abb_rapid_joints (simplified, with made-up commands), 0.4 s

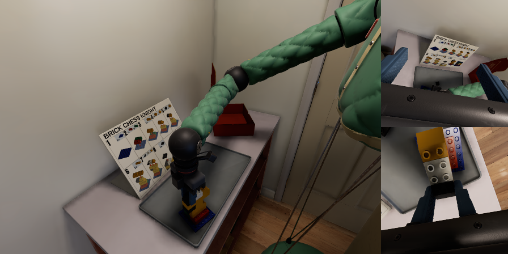R joints 61 -3 -96 94 -120 88 27, 500 325 946, 0 0 -100, -95 32 0, 30. L joints 6 66 32 123 -88 84 28, 607 542 1471, 65 -41 -64, -16 -89 42, 110. Torso joints 914. Camera 264 652 1437, 48 -72 -50, -85 -53 -4
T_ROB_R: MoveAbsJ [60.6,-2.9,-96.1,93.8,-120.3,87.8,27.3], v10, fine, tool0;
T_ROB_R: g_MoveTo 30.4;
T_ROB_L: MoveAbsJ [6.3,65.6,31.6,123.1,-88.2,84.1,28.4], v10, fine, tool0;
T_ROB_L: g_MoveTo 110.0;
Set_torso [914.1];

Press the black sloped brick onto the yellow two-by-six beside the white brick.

T_ROB_R: MoveAbsJ [60.2,-3.1,-96.5,93.0,-120.6,87.3,27.0], v20, fine, tool0;
T_ROB_R: g_MoveTo 0.0;
T_ROB_L: MoveAbsJ [6.4,65.7,31.5,122.9,-88.1,84.0,28.2], v10, fine, tool0;
